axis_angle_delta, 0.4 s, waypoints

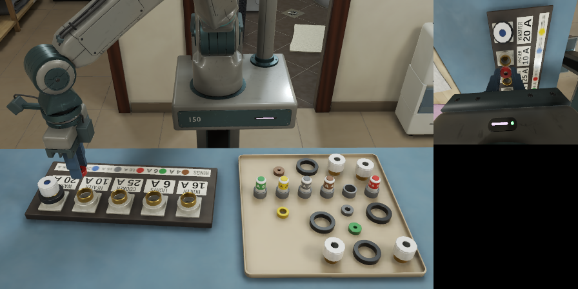R 504 -288 126, 0 0 -100, -100 7 0, 24. Base. Camera 1145 -11 710, -77 0 -64, 1 100 -1

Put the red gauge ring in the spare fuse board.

position: 0.2 -0.4 -2.2; rotation: 0.00 -0.31 0.95 1.6; gripper: 0.0
